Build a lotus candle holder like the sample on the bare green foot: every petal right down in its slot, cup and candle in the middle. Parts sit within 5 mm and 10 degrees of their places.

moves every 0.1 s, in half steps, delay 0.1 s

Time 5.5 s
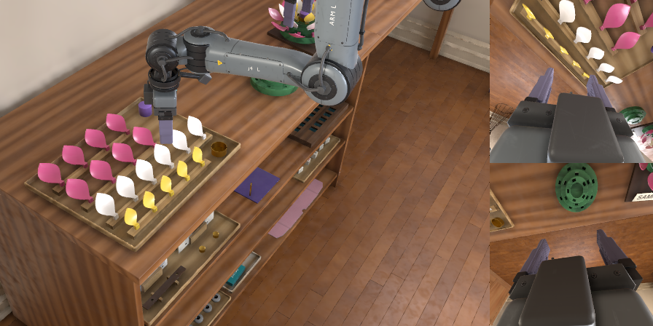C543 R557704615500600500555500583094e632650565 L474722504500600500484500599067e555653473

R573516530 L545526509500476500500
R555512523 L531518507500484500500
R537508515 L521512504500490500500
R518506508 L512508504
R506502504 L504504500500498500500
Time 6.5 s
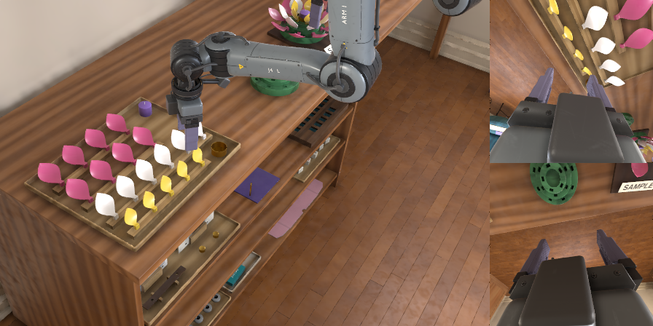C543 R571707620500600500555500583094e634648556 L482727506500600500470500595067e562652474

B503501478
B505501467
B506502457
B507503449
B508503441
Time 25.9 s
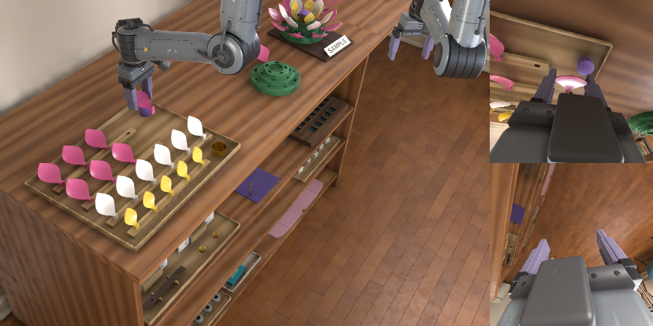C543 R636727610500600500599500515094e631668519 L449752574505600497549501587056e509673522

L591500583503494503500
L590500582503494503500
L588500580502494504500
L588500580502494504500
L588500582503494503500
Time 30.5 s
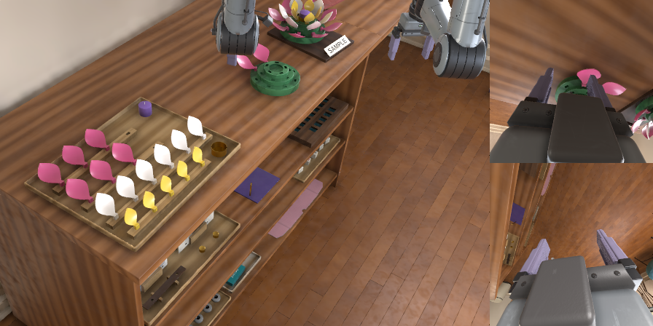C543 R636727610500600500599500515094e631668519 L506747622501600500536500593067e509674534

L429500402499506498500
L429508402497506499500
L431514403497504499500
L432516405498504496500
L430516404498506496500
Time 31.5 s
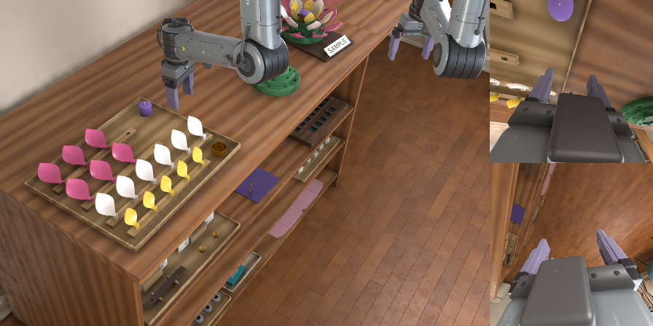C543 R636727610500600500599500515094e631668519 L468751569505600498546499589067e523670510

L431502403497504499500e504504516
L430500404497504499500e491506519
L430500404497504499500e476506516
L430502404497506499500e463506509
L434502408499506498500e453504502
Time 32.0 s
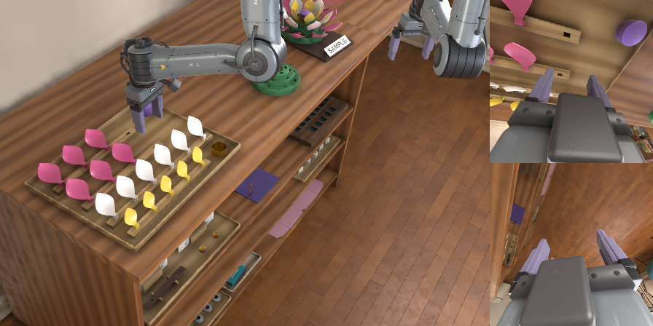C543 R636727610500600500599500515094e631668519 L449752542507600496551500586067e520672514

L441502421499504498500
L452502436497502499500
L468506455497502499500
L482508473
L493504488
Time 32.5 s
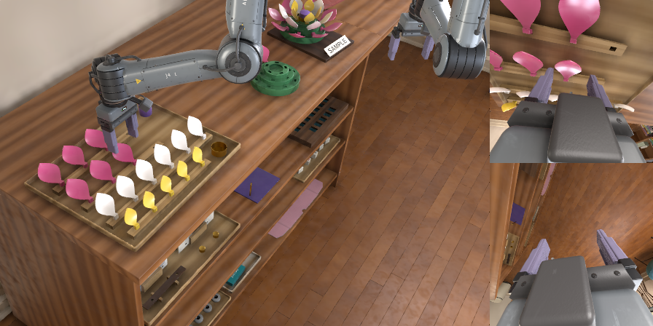C543 R636727610500600500599500515094e631668519 L438753526508600496553500585067e509671511

hold
hold
hold
L498512501
L499526503
L500534500
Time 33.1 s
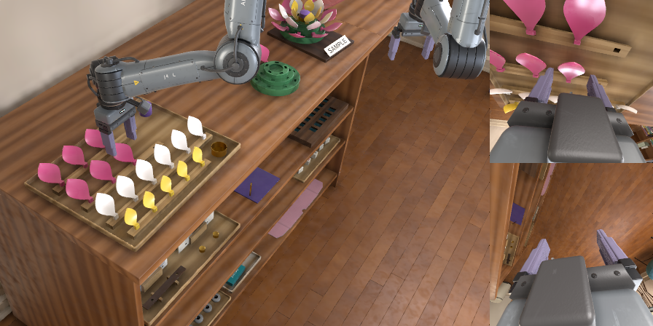C543 R636727610500600500599500515094e631668519 L438755526508600495553500585067e508671509

L500538500
L500530500
L500518500
hold
hold
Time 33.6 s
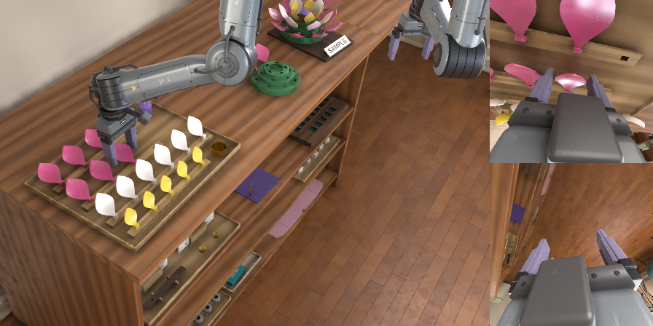C543 R636727610500600500599500515094e631668519 L438762526508600495553500585067e506670506

L500500500
hold
L500500500500500500480
hold
hold
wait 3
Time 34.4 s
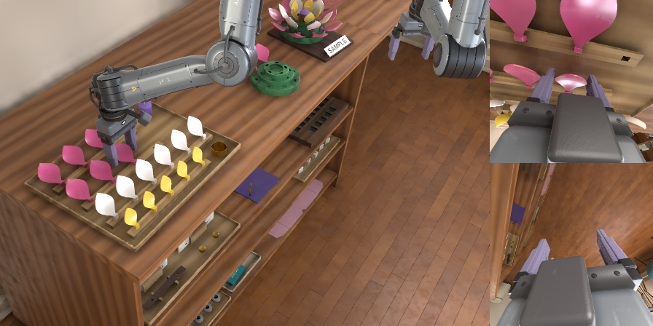C543 R636727610500600500599500515094e631668519 L438762526508600495553500585056e506670506

L500496500
L501480502
L504462505500502500500
L521442524500508500500
L541430546500512500500
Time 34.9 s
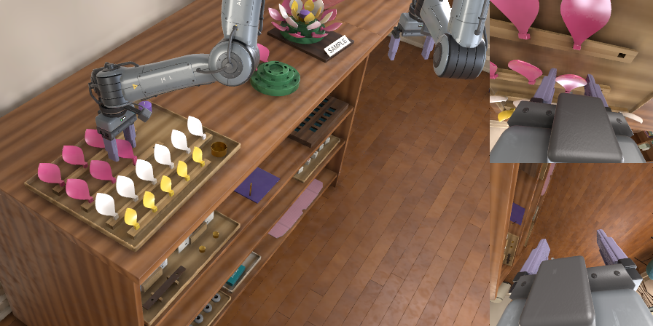C543 R636727609500600500599500515094e631668519 L439756527507600495554500584056e510671509

L560440566500520500500
L574456580501526502500
L580470588501528502500
L582480592503528501500e534494492
L582484594503528501500e509494475
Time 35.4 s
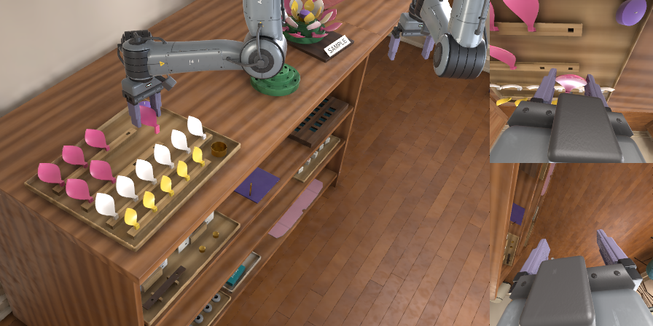C543 R636727610500600500599500515094e631668519 L457743547504600495571501571056e526671517

L582488592503528501500e504492468
L585492595504528498500e496494469
L585496595504528500500e478494474
L584496593504530500500e462500481
L584498593504530500500
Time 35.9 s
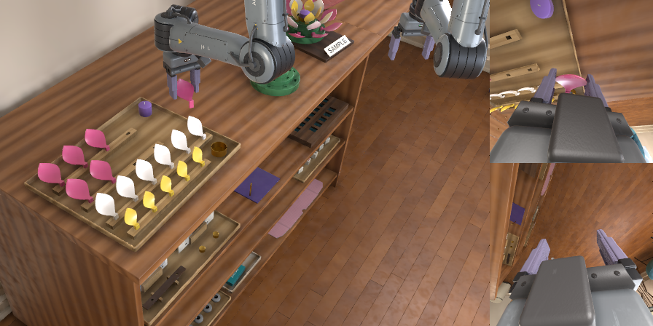C543 R636727610500600500599500515094e631668519 L479740573501600496587501549056e521670509

L585500595504528500500
L585500595504528498500
L584500593504528498500
L587502594504528500500
L584502593504530500500
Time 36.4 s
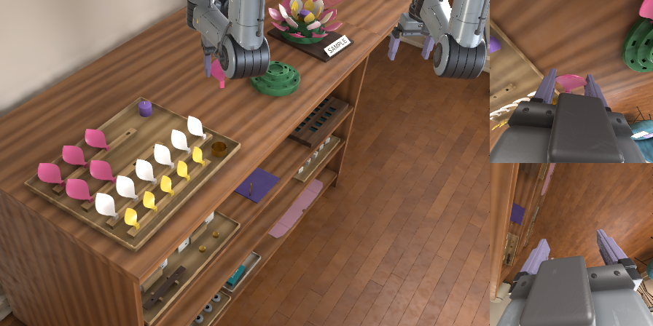C543 R636727610500600500599500515094e631668519 L502740599500600499597500524056e508673519

L582502594504530498500
L584504593504528498500
L584504593503528501500
L584504593503528501500
L584506593504528498500
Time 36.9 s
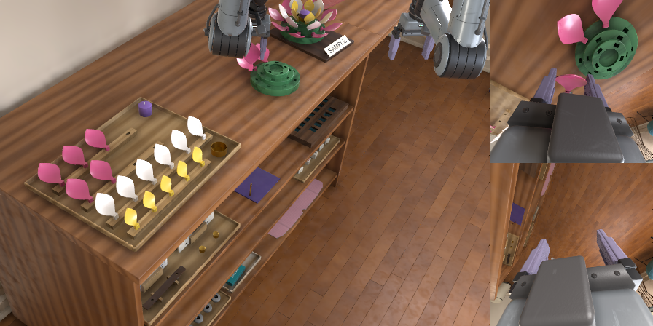C543 R636727610500600500599500515094e631668519 L525741625499600502600501497056e504673546

L583510591506528498500e505472615
L583514589504528498500
L576518583503526497500
L566524570503522497500
L543538545504514498500
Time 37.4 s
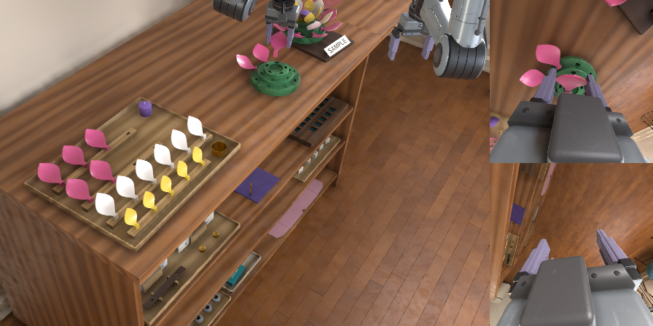C543 R636727610500600500599500515094e631668519 L547745649501600504596500471056e509662576

L522546521502506499500
L509542505
L503528501
L500514500
hold
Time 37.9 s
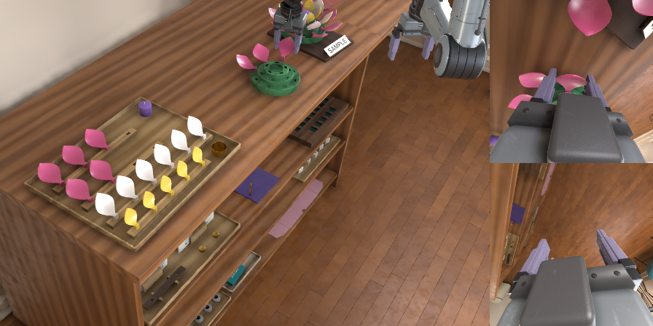C543 R636727610500600500599500515094e631668519 L551754654502600505594500467056e514658582

hold
L500500500500502500500
hold
hold
L499504498
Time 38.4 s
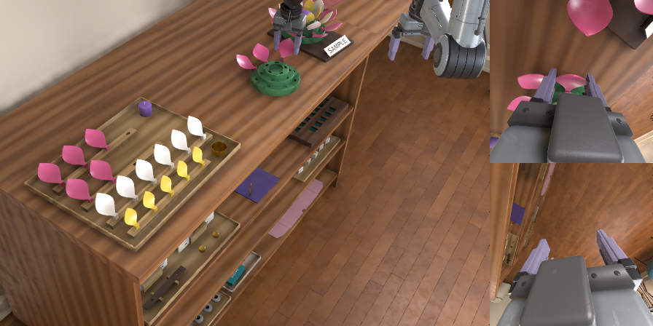C543 R636727610500600500599500515094e631668519 L551755654502600505594500466056e514658582

L499508498
L499508498
L499506498
L500510500498500501500
L500514500494500502500
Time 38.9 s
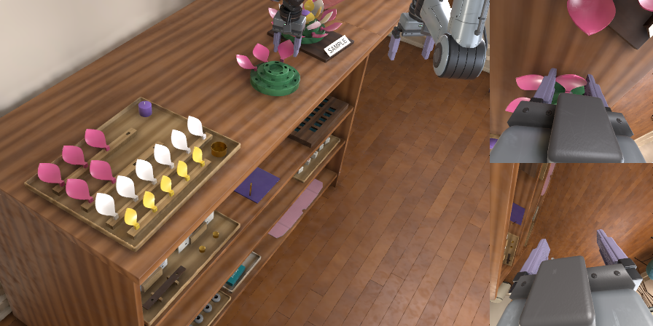C543 R636727610500600500599500515094e631668519 L551757653502600505594500466056e515657583

L500512500493500503500
L500510500
L500510500498500501500
L499508498
L500504500
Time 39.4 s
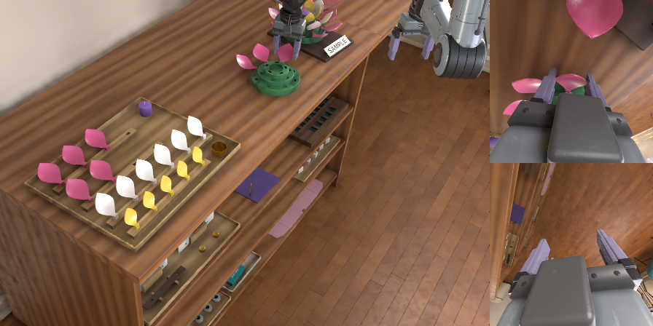C543 R636727610500600500599500515094e631668519 L551760653501600501594500466056e520653588

hold
hold
L499500498500500500511
hold
hold
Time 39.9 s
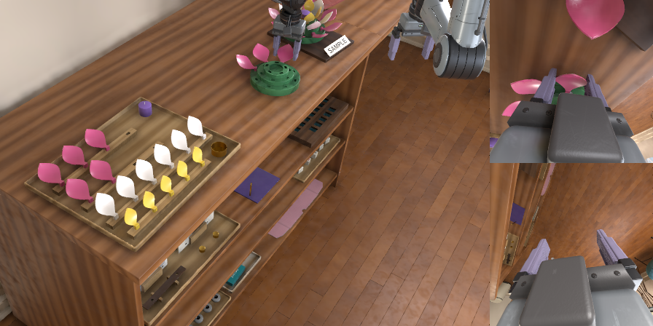C543 R636727610500600500599500515094e631668519 L551760653501600501594500466056e520653588

hold
hold
L500500500
L501496502
L501480502
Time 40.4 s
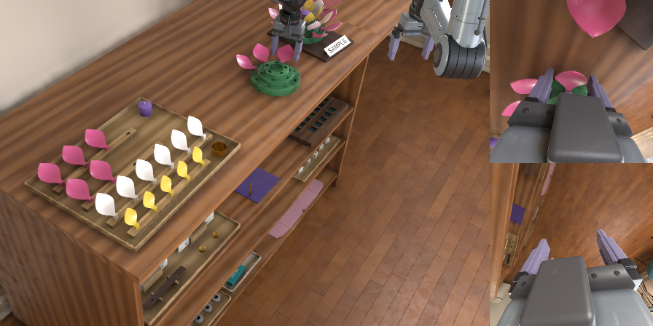C543 R636727610500600500599500515094e631668519 L551760653500600501594500466067e520653588

L496466495500498500500
L467462473498490501500e438538454
L436468444497482499500e420552427
L411482427498476501500
L403496417496472502500
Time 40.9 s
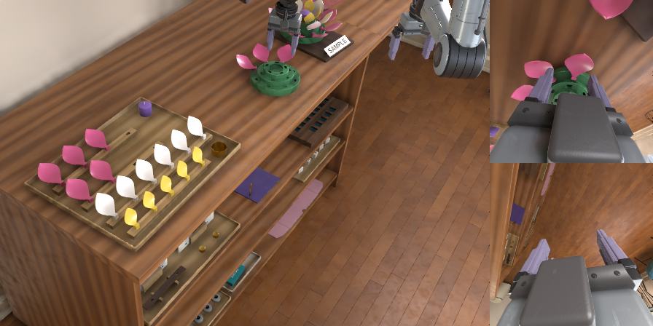C543 R636727610500600500599500515094e631668519 L542752645500600500597500475067e504664571

L403500417496472500500
L402502420497472499500
L401502418498472501500
L402502415496472502500
L403502417496472500500
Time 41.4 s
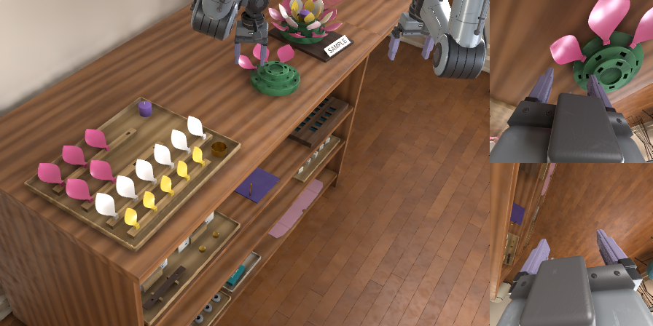C543 R636727610500600500599500515094e631668519 L515751622500600498600500502067e492671544

L403502419497472499500e472500418
L403502419498472501500
L403502419498472501500
L405502418497472499500
L406500420497472499500
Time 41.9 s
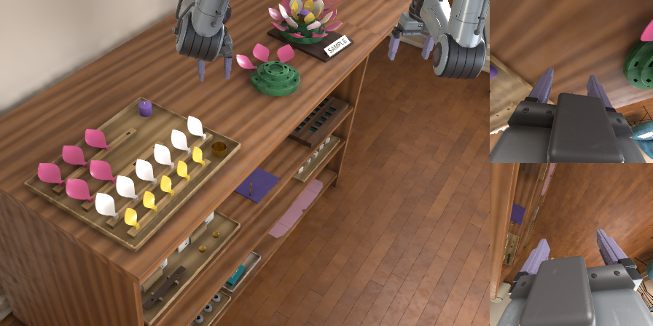C543 R636727610500600500599500515094e631668519 L489751600501600497596500528067e486670522

L406500420497472499500
L403502419498472501500e471480447
L403502419498472501500e461474449
L404500421497472499500e466474456
L406500420497472499500
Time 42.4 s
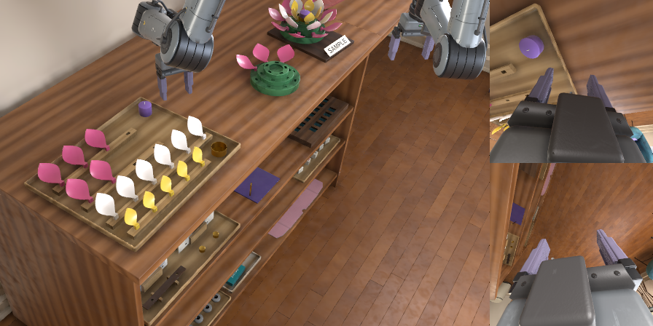C543 R636727610500600500599500515094e631668519 L463752577503600495585500553067e479664507

L408502419497474499500
L406500420497474499500
L404500421497472499500
L406500420497472499500
L409502421500474500500
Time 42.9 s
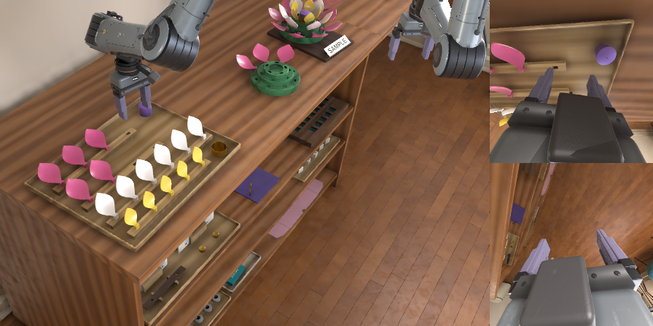C543 R636727610500600500599500515094e631668519 L437752555506600495568500573067e472658500

L420502432500476500500
L433502443498480501500
L454504463498486501500
L473506477500492500500
L487504490
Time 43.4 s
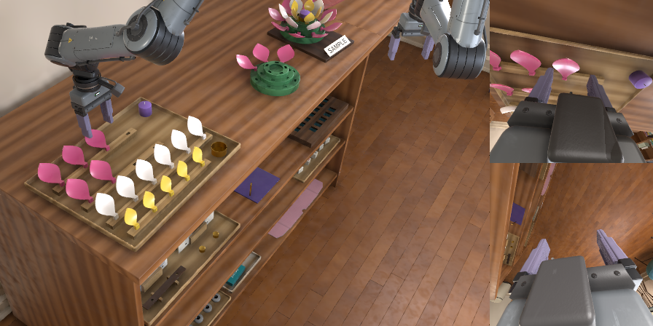C543 R636727610500600500599500515094e631668519 L419753539508600495553500585067e466653499

hold
hold
hold
L502514499
L502526499
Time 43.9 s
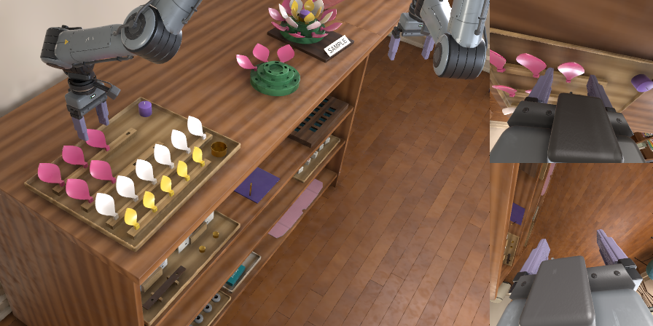C543 R636727610500600500599500515094e631668519 L418753538508600496553500585067e465654499

L503534501
L500536500
L500530500
L500518500
L500508500
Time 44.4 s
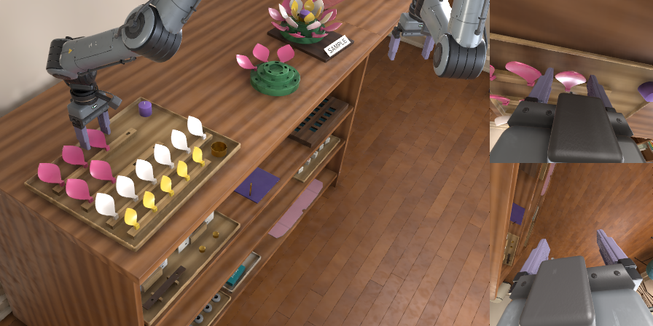C543 R636727610500600500599500515094e631668519 L418762538508600495553500585067e465655503

hold
L500500500
hold
L500500500499500498480
hold
hold
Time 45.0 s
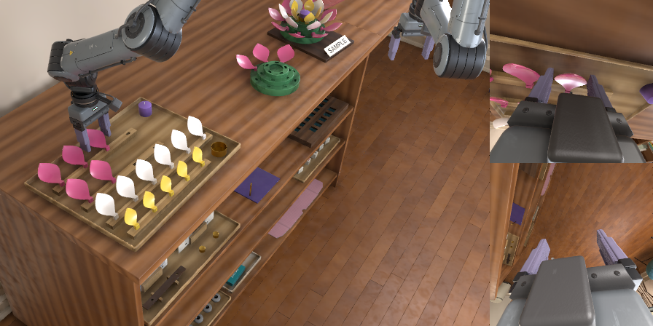C543 R636727610500600500599500515094e631668519 L418762538508600495553500585067e465655504

hold
hold
hold
L501498497
L501482497
L506464504498498501500
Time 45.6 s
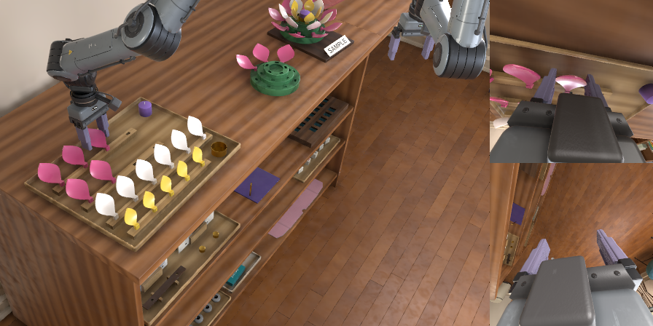C543 R636727610500600500599500515094e631668519 L418762538508600495553500585056e465655502

L533458527501490502500
L567462552501482502500
L591474568501476502500
L598484579502472504500
L600490580502472504500
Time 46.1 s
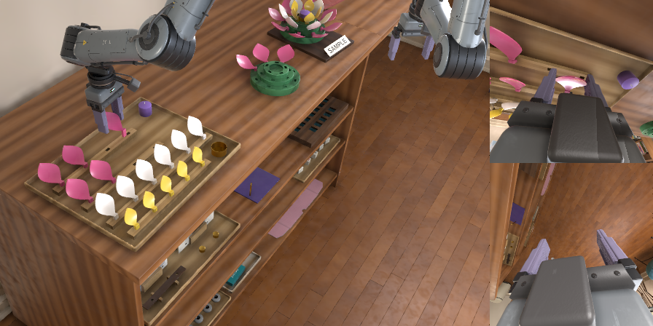C543 R636727610500600500599500515094e631668519 L433752550506600497539501592056e478661499

L600494580503472503500
L600496580503472503500
L600496580502472504500
L600498578500472504500
L600498578500472504500
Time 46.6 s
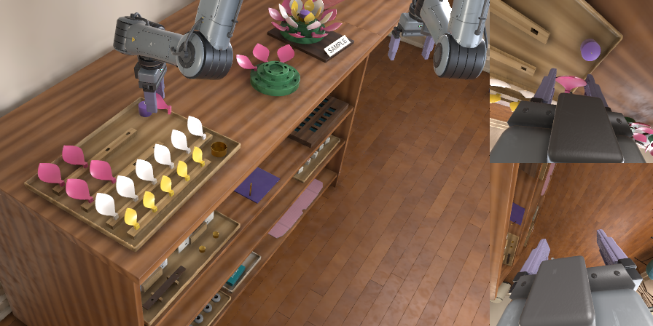C543 R636727610500600500599500515094e631668519 L461751572503600499513500599056e497669506

L600498578502472504500
L600498578502470504500
L599498576500472504500
L599500576500472504500
L599500576500472504500
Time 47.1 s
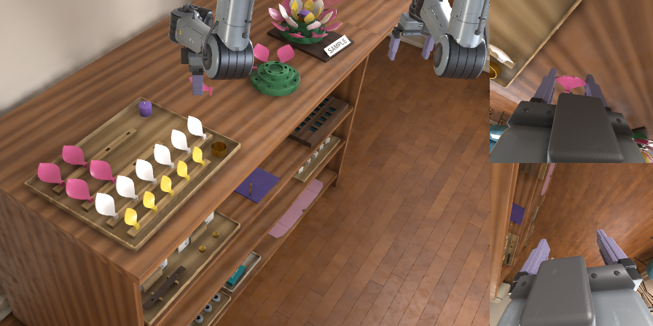C543 R636727610500600500599500515094e631668519 L488750594499600499486501599056e503672513

L598502574500472504500
L592502570502474504500
L580504562502478504500
L566508550499482503500
L550510538498486501500
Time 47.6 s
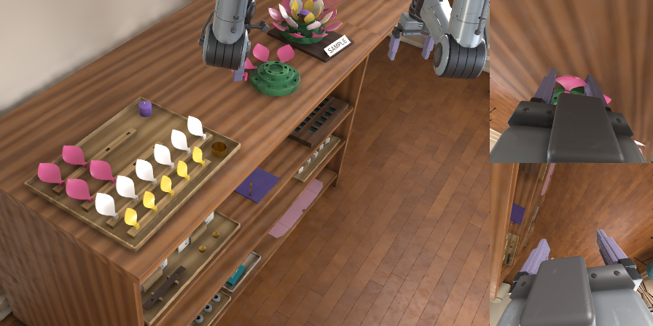C543 R636727610500600500599500515094e631668519 L512751613495600498462500593056e502674530

L529514523500492500500
L509518507
L500512500
hold
hold
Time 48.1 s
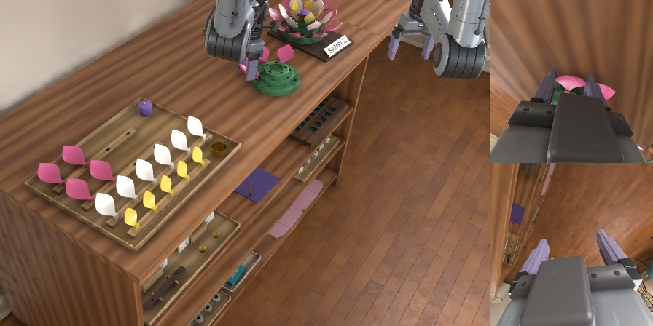C543 R636727610500600500599500515094e631668519 L518755617495600497457500590056e503674534

L500504500500498500500e492498506
L502510499e490498506
L500508500e495500504
L503508501
L502510499503498497500
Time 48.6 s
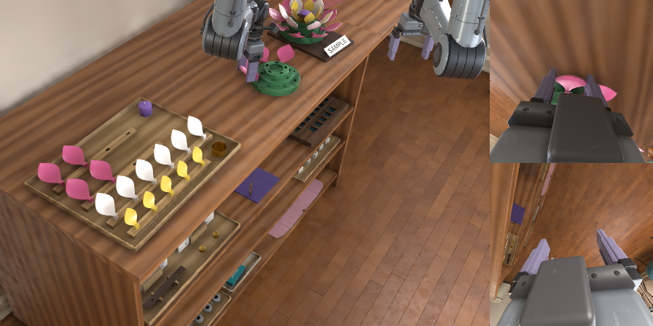C543 R636727610500600500599500515094e631668519 L518756617495600497457500590056e502674535

L500512500504498494500
L500514500504500494500
L500514500
L500510500501500497500
L501506502
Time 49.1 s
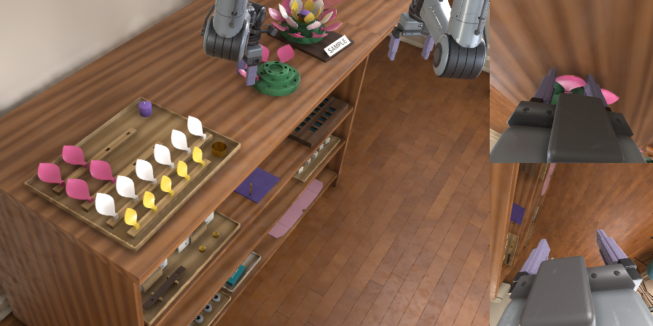C543 R636727610500600500599500515094e631668519 L518760617499600500456500590056e502674534

L503504501
hold
hold
L503500501
hold
hold
hold
L500500500
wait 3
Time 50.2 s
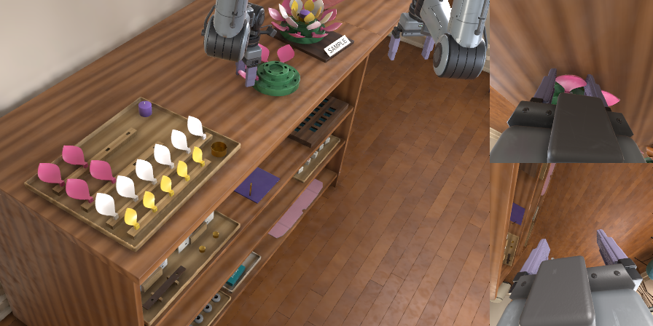C543 R636727610500600500599500515094e631668519 L518760617499600500456500590056e503674534

L503500501500500500511
hold
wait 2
L500500500
L497490499
L499472498
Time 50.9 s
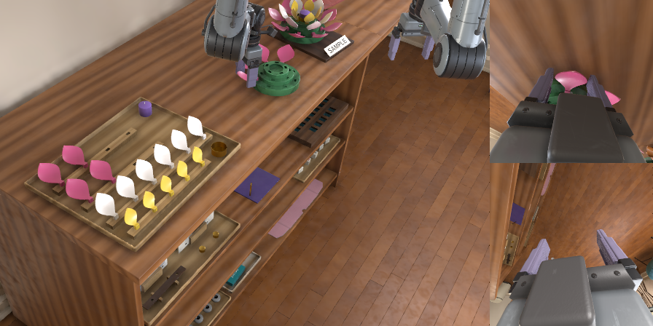C543 R636727610500600500599500515094e631668519 L518759617499600500456500590067e503674534

L489456483500506500500
L466446460500512500500
L442454433499518498500
L428470415499522498500
L422486407499524498500
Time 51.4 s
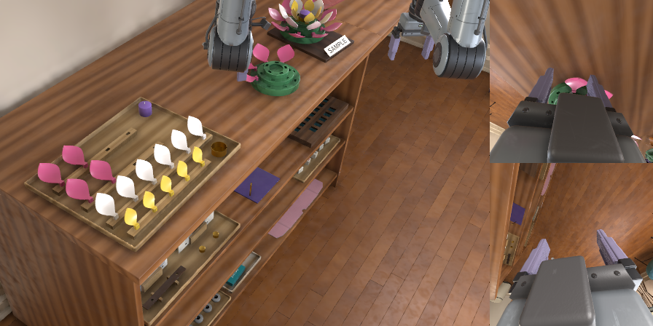C543 R636727610500600500599500515094e631668519 L507747604501600500467500595067e506673517

L420494406501526497500
L420498408501526497500e521484441
L420500406499524498500e518486456
L418500406499524498500
L420502408499524498500
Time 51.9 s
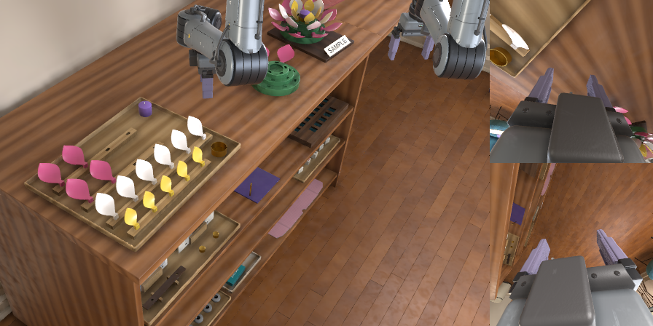C543 R636727610500600500599500515094e631668519 L485746578503600501491499600067e512669501

L422502407499526498500
L420502406499526498500e477488475
L420502408497524499500e456484468
L420502408497524499500
L420502408498524496500
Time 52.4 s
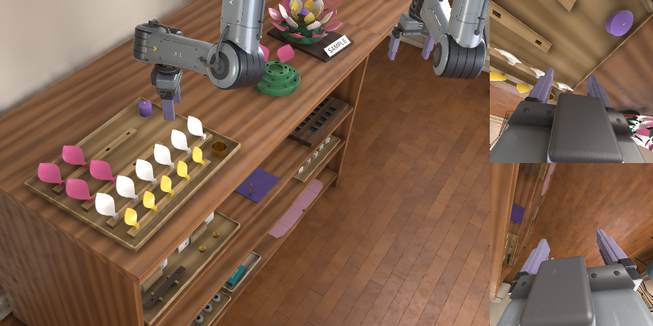C543 R636727610500600500599500515094e631668519 L463747552505600499515500599067e505664492

L422504407498524496500
L420504408499524498500
L420504406499526498500
L422506407499526498500
L423508409499524498500
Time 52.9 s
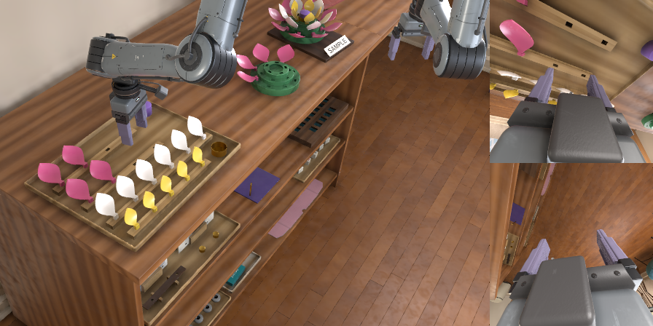C543 R636727610500600500599500515094e631668519 L442748526507600497539500592067e490655482

L429510417499522498500
L438512430497518499500
L457516449498512501500
L477518471500508500500
L490514487
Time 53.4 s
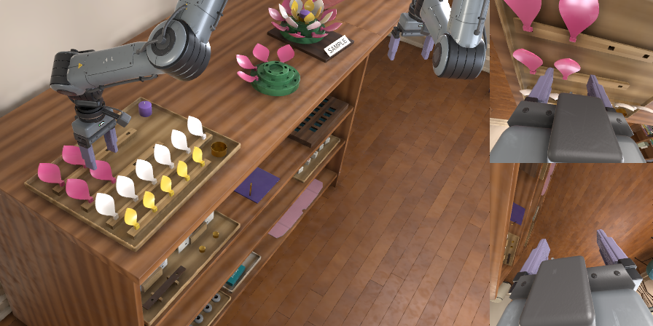C543 R636727610500600500599500515094e631668519 L428752509508600495552500585067e480649480

hold
L498502501
hold
hold
L500506500
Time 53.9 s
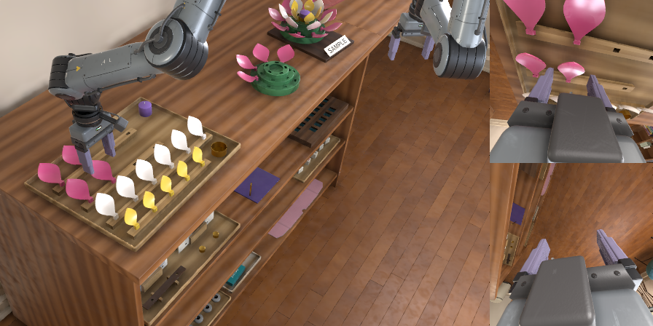C543 R636727610500600500599500515094e631668519 L427753509508600495552500585067e479649480

L499518498
L500530500500502500500
L500538500
L500534500
L500522500
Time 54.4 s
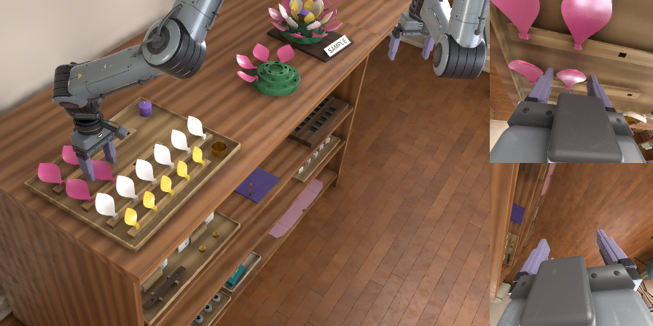C543 R636727610500600500599500515094e631668519 L427761508508600495553500585067e478651484

L500512500
hold
hold
hold
L500500500500500500480
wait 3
